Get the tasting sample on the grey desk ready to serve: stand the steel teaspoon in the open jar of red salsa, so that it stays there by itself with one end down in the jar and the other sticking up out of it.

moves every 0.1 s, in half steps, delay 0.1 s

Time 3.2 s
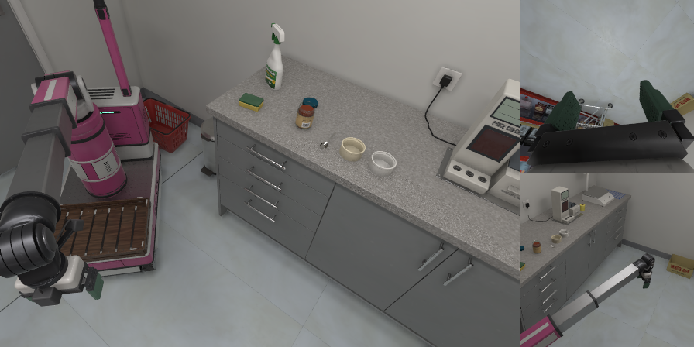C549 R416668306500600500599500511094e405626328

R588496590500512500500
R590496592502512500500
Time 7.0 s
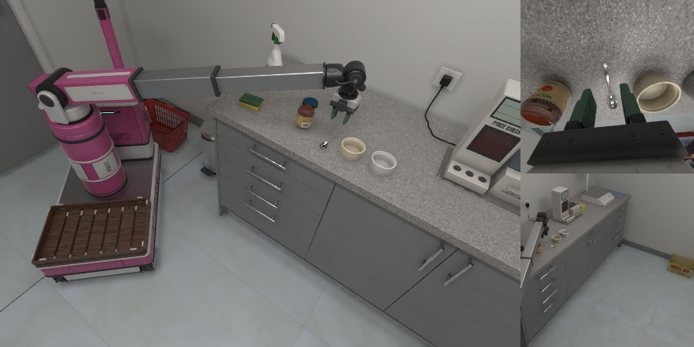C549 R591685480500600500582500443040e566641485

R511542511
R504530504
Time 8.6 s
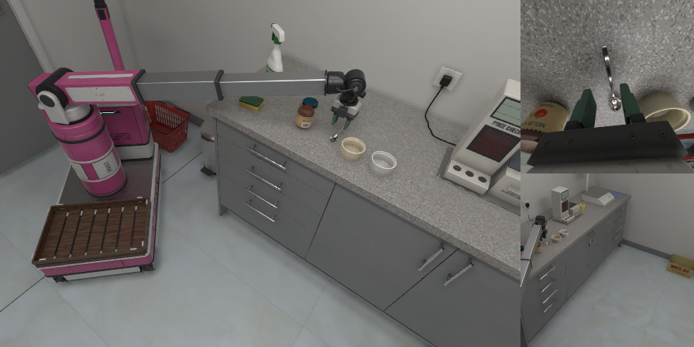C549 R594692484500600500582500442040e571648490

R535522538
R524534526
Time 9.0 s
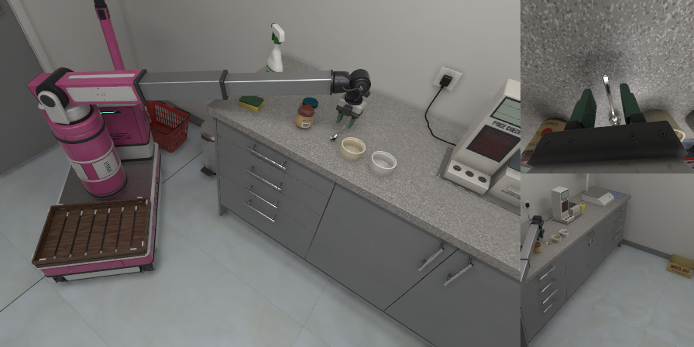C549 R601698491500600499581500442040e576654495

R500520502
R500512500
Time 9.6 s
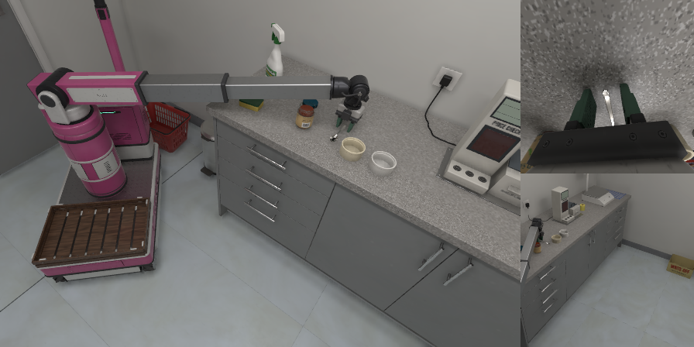C549 R602703492500600500581500441039e577657496

hold
hold
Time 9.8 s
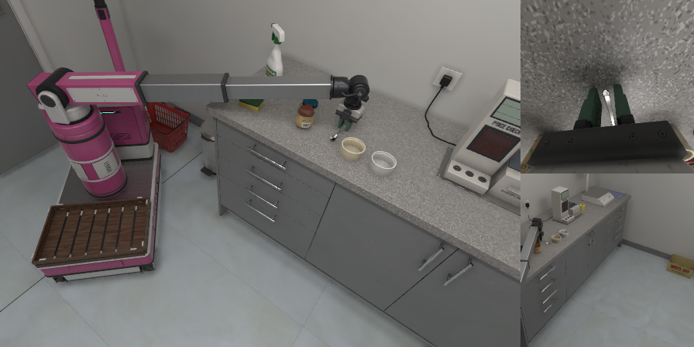C549 R602703492500600499581500441008e577657496

hold
hold
R498484500502500498500
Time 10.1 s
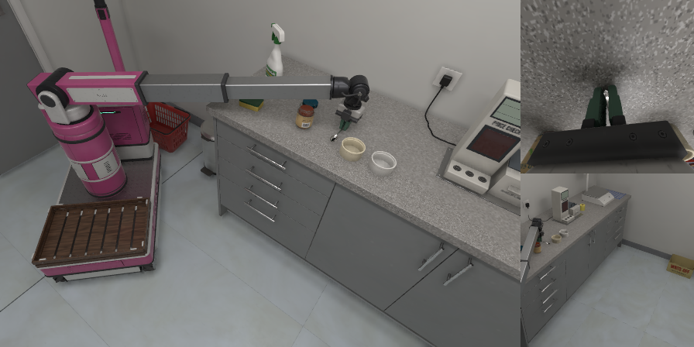C549 R602703492500600500581500441008e576657496

R498466500504500496500
R496444500510500493500
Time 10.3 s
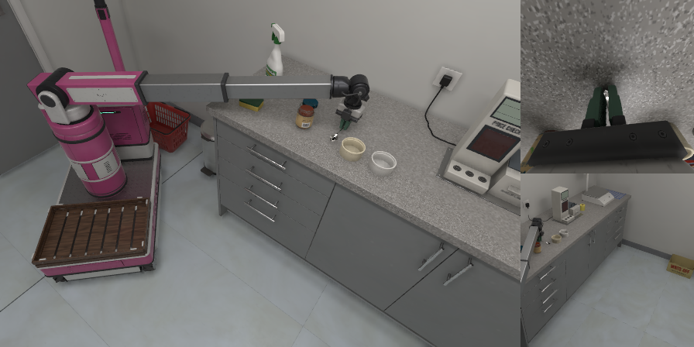C549 R602699492502600501581500441008e576654495

R492428503515500489500
R484414503521500485500
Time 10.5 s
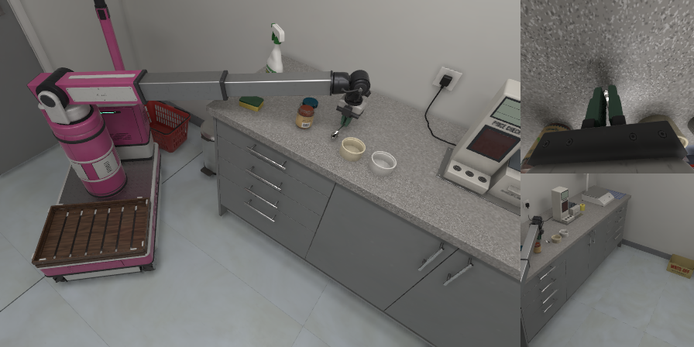C549 R601693492505600506581500441008e574648493

R478408505527500482500
R472408506529500480500
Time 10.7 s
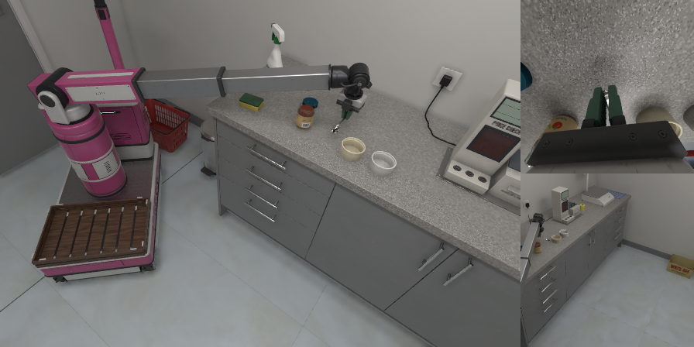C549 R599684493511598515581500441008e569641490

R468412508531500478500
R464418508531500478500
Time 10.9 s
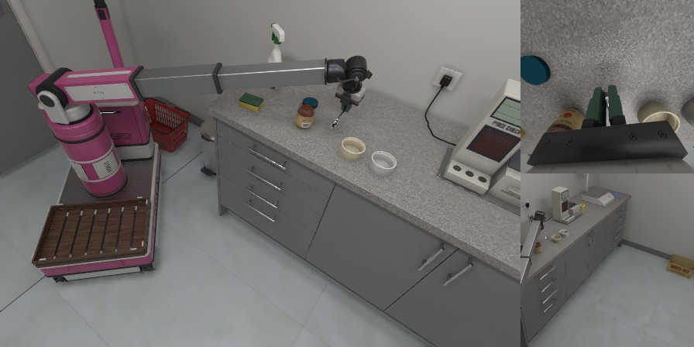C549 R596675494518595525581500441008e562634486

R462422509531500478500
R460428509532500476500
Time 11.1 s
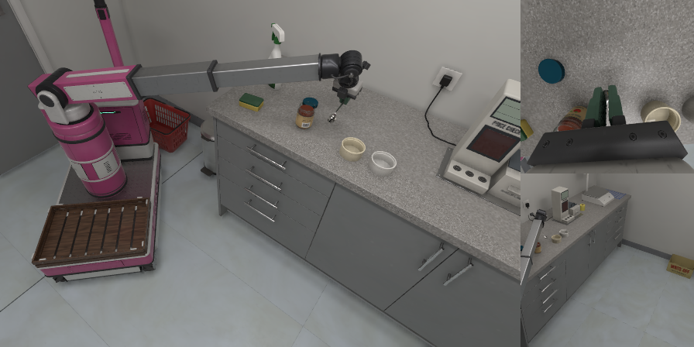C549 R591665495528588538581500441008e555629483

R458430509532498476500
R456434507531500478500
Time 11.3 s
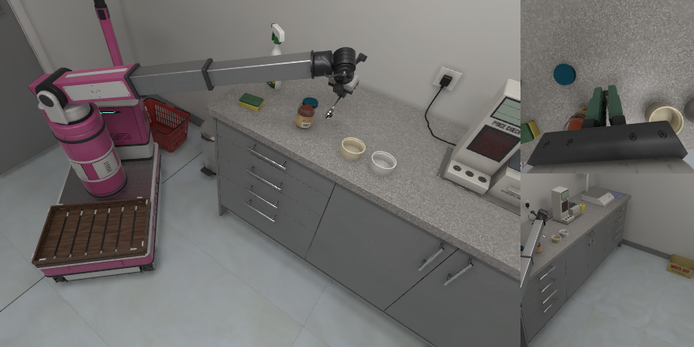C549 R587658496535580548581500441008e548626479

R454440507531500478500
R452444507533500478500
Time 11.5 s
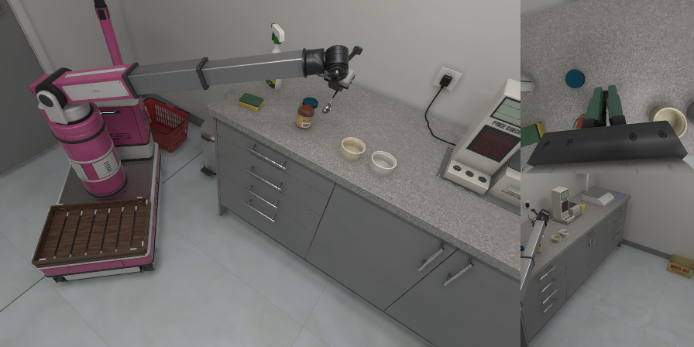C549 R584654497540574554581500441008e540624476

R450448507533500478500
R448454507533500478500
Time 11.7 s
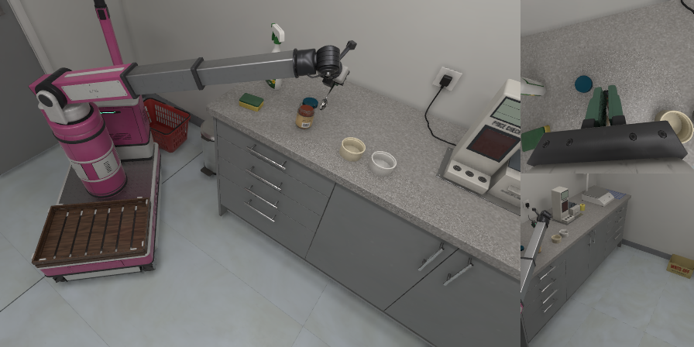C549 R579649498545564562581500441008e533624474

R448462507530500476500
R450472507529500478500
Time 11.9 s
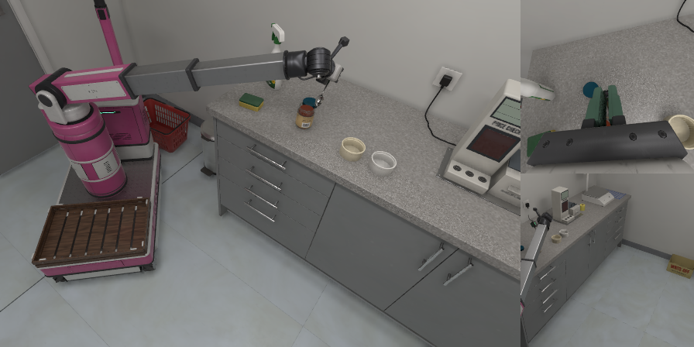C549 R572644499551550570581500441008e525626472

R454480505527500482500
R460488503523498484500
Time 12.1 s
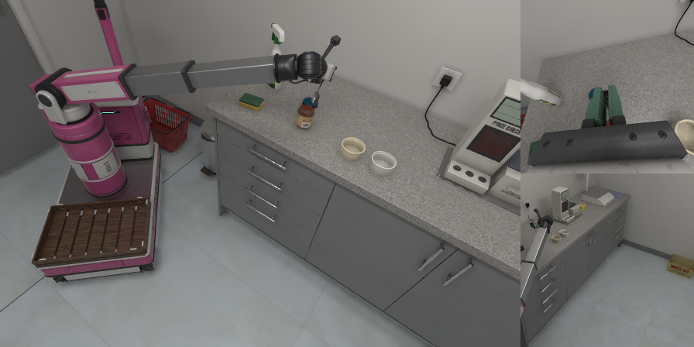C549 R569643500554542573581500441008e519629471

R468494502517500487500
R476498502513500489500
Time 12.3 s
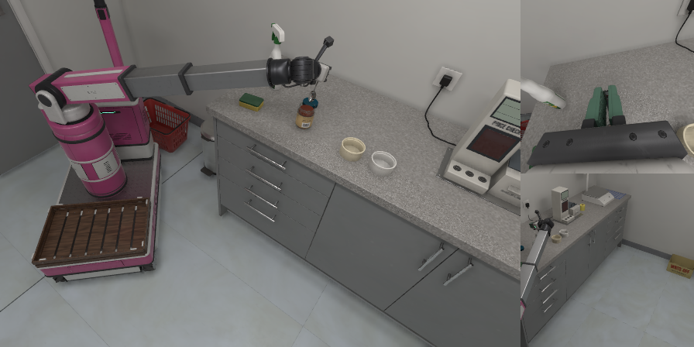C549 R565643500556533576581500441008e515632470

R482500501510500493500
hold
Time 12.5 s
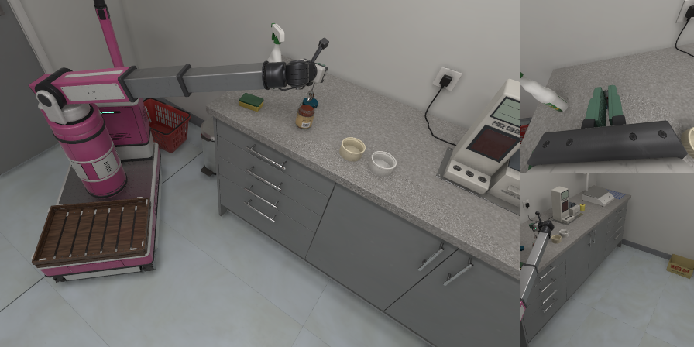C549 R563643500556529577581500441008e512635470

hold
hold
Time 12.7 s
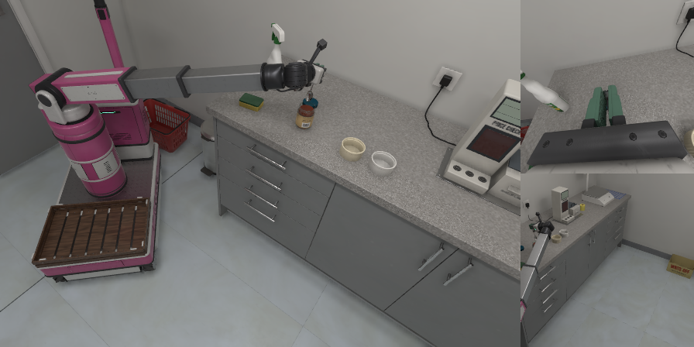C549 R563643500556530577581500441008e512635470

hold
hold
R498498500
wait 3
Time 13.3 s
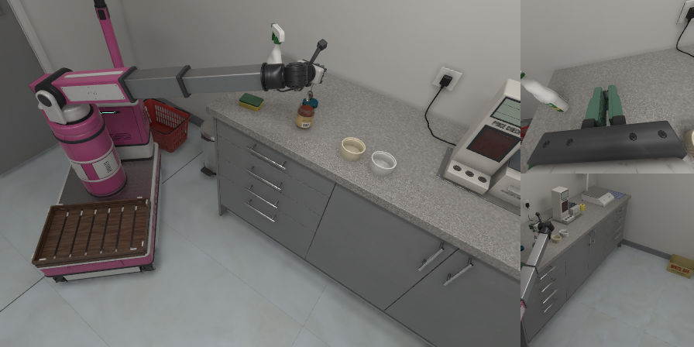C549 R563643501556530577581500441008e512635470

R498504498
R498514498
R500528496
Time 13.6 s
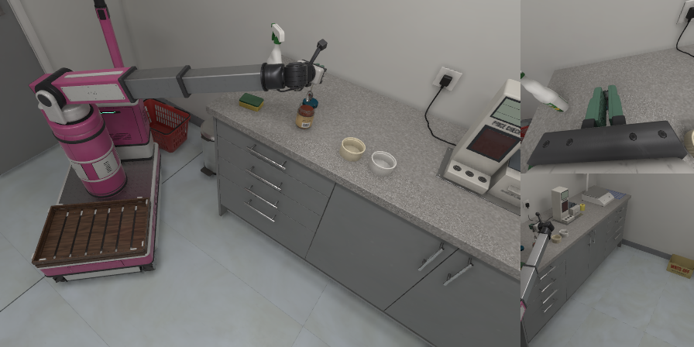C549 R563644501556530577581500441008e512637470

R498538496
R498550494
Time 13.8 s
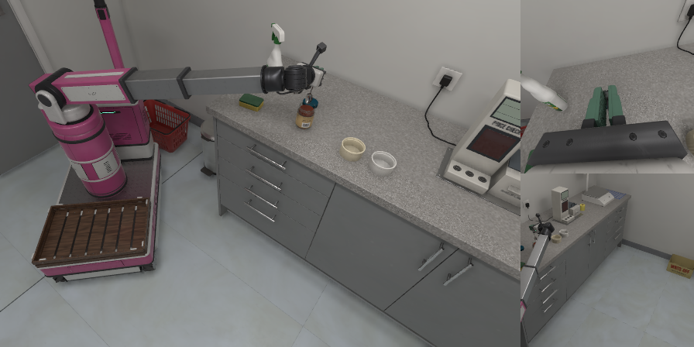C549 R564649500556529577581500441008e512641469

R496558494
R496562494
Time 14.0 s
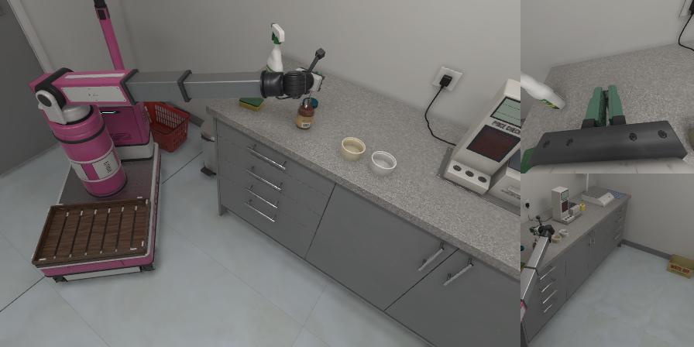C549 R563654500556529577581500441008e512647469

R494558494
R493552492
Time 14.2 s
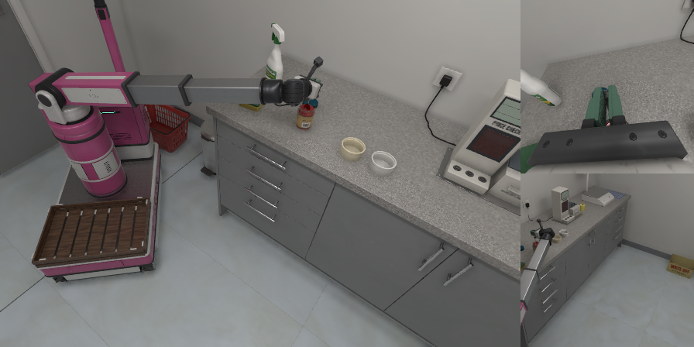C549 R563661499556529577581500441008e511653469

R496544494
R496532496
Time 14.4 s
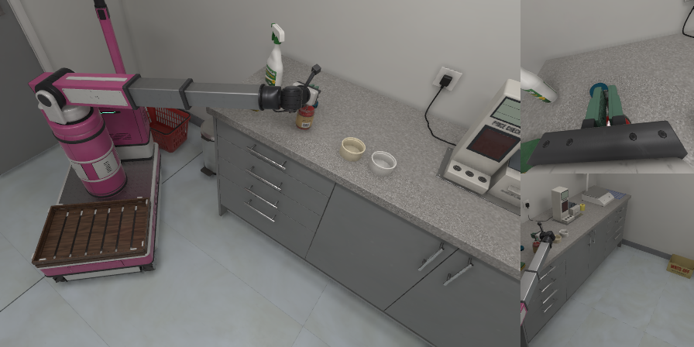C549 R563668499556529577581500441008e511657468

R496522496
R496514496
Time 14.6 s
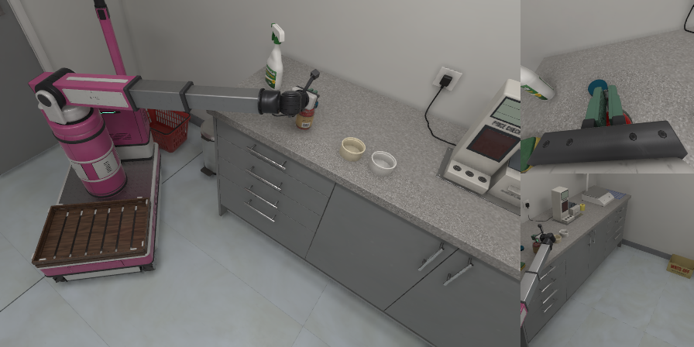C549 R562671498556529577581500441008e511660468

R498510496
hold
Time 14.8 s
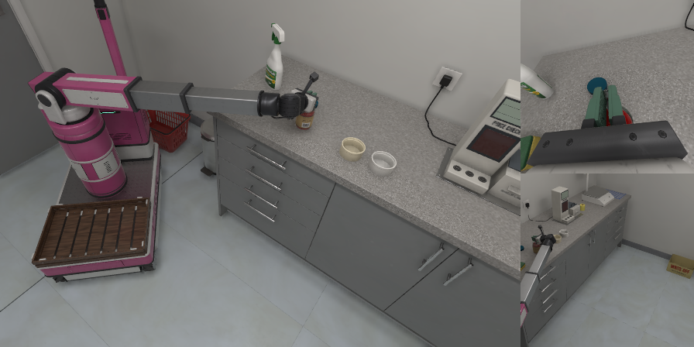C549 R562672498556529577581500441008e511661468

R498498498
hold
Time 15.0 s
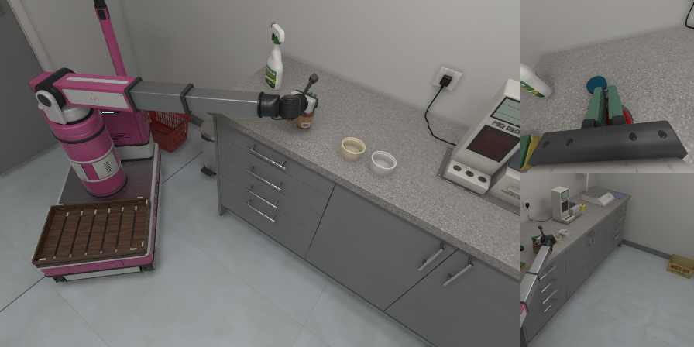C549 R562672498556529577581500441008e511662468

hold
hold
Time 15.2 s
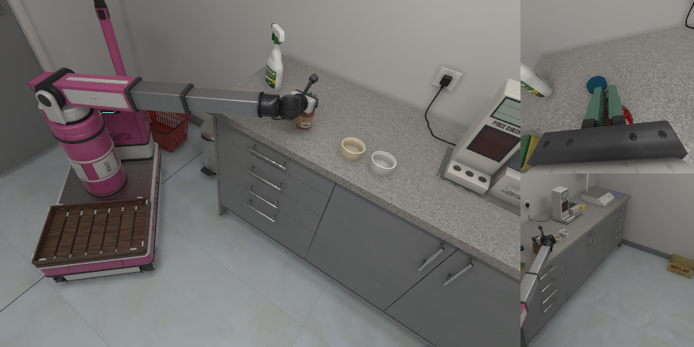C549 R562672498556530577581500441008e511662468

R498496498500500500532
hold
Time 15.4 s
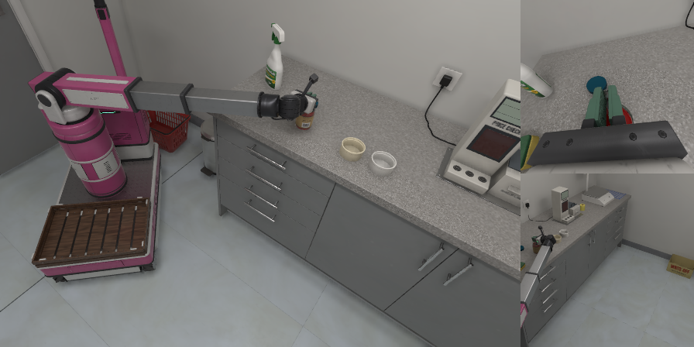C549 R562672498556530577581500441008e511661468

hold
hold
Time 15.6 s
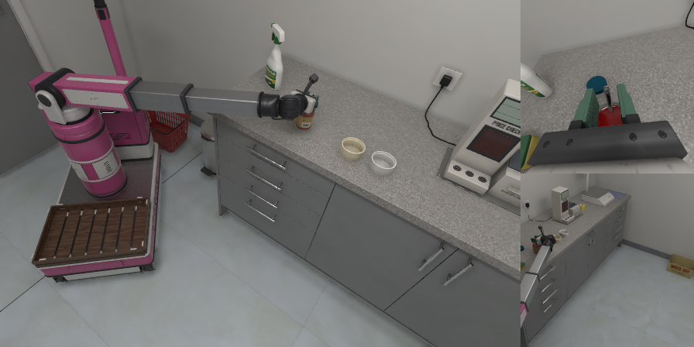C549 R562672498556530577581500441040e511661468

R496494494
R491488487
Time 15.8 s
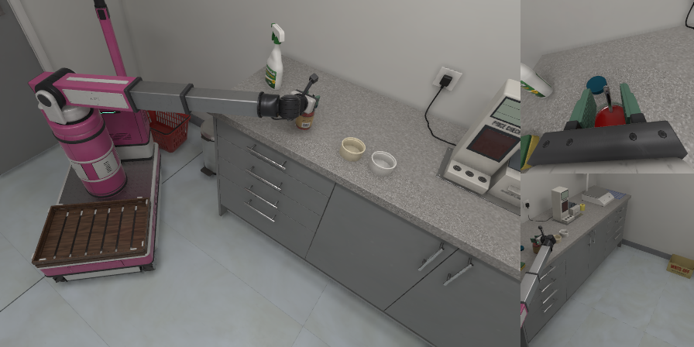C549 R562672498556530577581500441040e510661467

R482476477
R474462468
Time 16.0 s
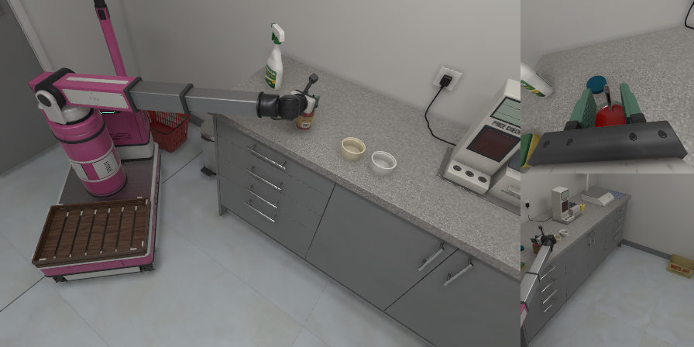C549 R561670496556530577581500441040e509660466

R469448458
R467438454
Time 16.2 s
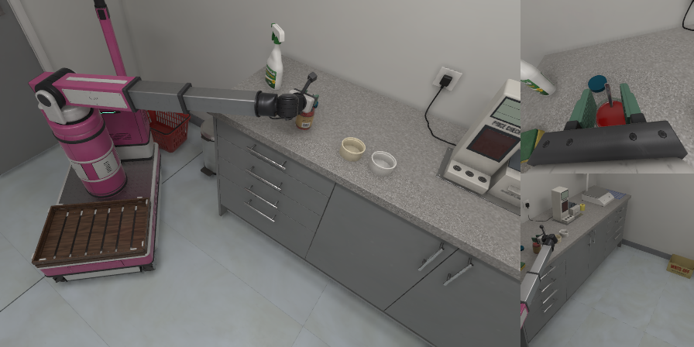C549 R558667493556530577581500441040e506655462

R469436458
R474440464
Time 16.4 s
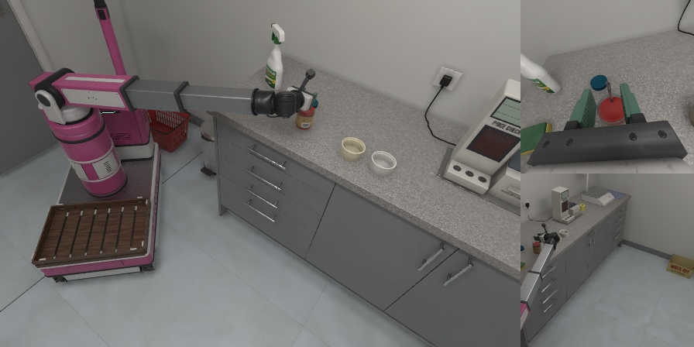C549 R555660488556530577581500441040e503649458

R480452473
R485462483
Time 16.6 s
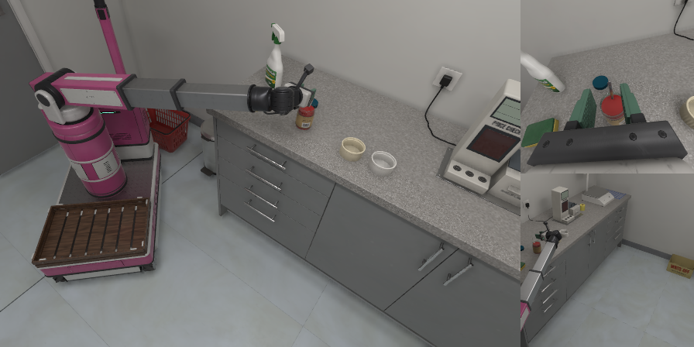C549 R553655485556530577581500441040e501645455

R491476489
hold
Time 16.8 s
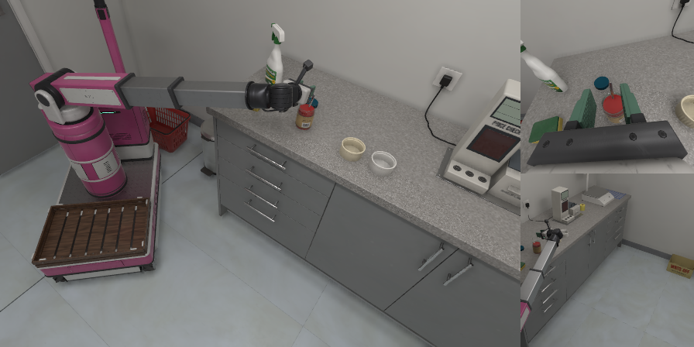C549 R551652483556530577581500441040e501643454

hold
hold
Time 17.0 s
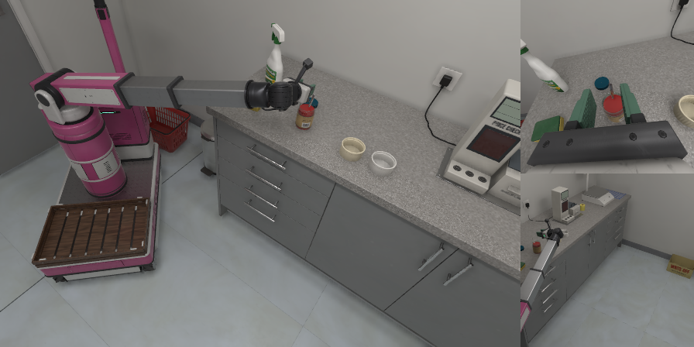C549 R551651483556530577581500441040e501642454

hold
hold
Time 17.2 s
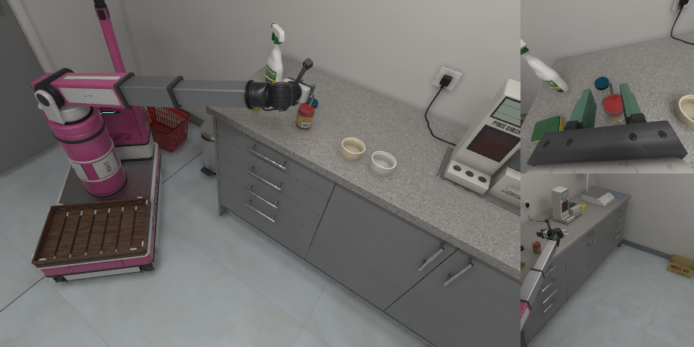C549 R551651483556530577581500441040e501643454

R496496498
hold
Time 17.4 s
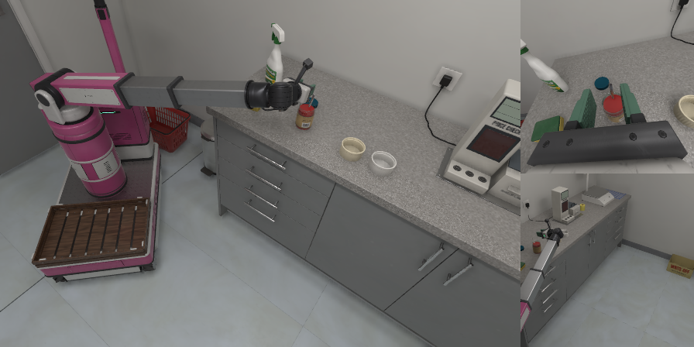C549 R551651483556530577581500441040e501643454

hold
hold
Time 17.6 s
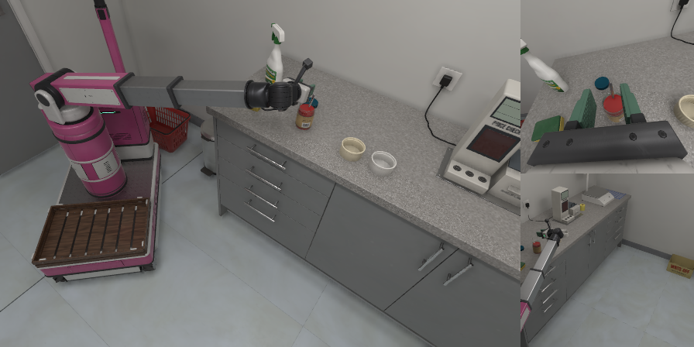C549 R551651483556530577581500441040e500642454

hold
hold
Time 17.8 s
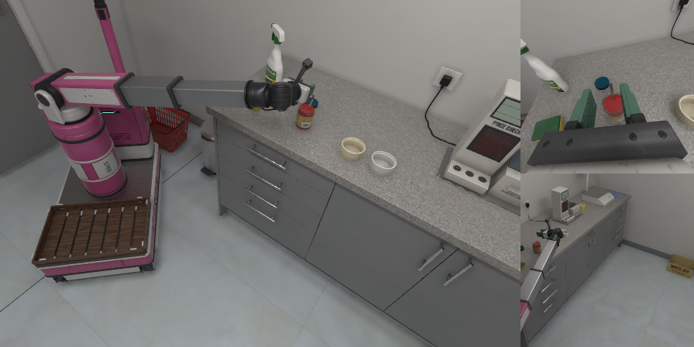C549 R551651483556530577581500441040e500642454

hold
hold
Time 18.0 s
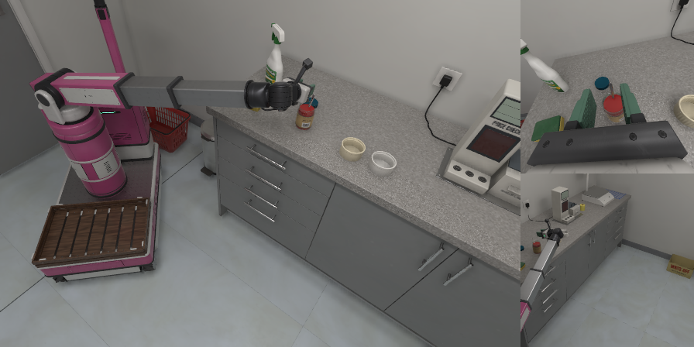C549 R551651483556530577581500441040e500642454

hold
hold
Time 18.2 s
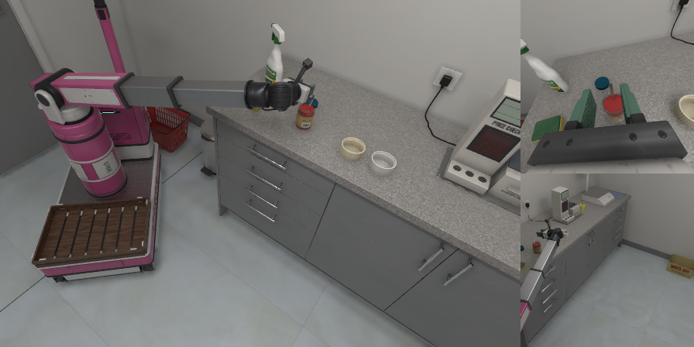C549 R551651483556530577581500441040e500642454

done
